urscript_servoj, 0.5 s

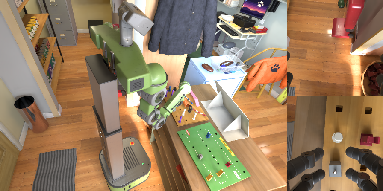R joints -17 -1 21 100 135 148 150, 443 -27 74, 3 25 -97, 99 -12 0, 31, tips 18 -23 146, 18 23 147, -18 24 147, -18 -24 147. L joints 84 -14 84 68 128 140 -147, 138 679 313, 8 49 -87, 99 -17 0, 126, tips 18 74 147, 18 -74 147, -18 -74 147, -18 74 147. Torso joints 748. Base. Camera -280 -704 1093, 38 61 -70, 88 -47 6
servoj([-0.2886, -0.0204, 0.3617, 1.7414, 2.3519, 2.5822, 2.6160]) # right
rq_move(193) # right
set_thumb([0.018, -0.023, 0.146]) # right
set_index([0.018, 0.023, 0.147]) # right
set_middle([-0.018, 0.024, 0.147]) # right
set_ring([-0.018, -0.024, 0.147]) # right
servoj([1.4702, -0.2396, 1.4646, 1.1944, 2.2389, 2.4406, -2.5614]) # left
rq_move(0) # left
set_thumb([0.018, 0.074, 0.147]) # left
set_index([0.018, -0.074, 0.147]) # left
set_middle([-0.018, -0.074, 0.147]) # left
set_ring([-0.018, 0.074, 0.147]) # left
set_torso([0.748])
set_base([0.000, 0.000, 0.0000])

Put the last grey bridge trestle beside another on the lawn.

servoj([-0.2804, -0.0250, 0.3044, 1.7460, 2.4493, 2.4553, 2.6727]) # right
set_thumb([0.018, -0.024, 0.146]) # right
set_middle([-0.018, 0.025, 0.147]) # right
servoj([1.4700, -0.2346, 1.4752, 1.1836, 2.2316, 2.4511, -2.5691]) # left
set_torso([0.744])
set_base([0.000, 0.000, 0.0001])
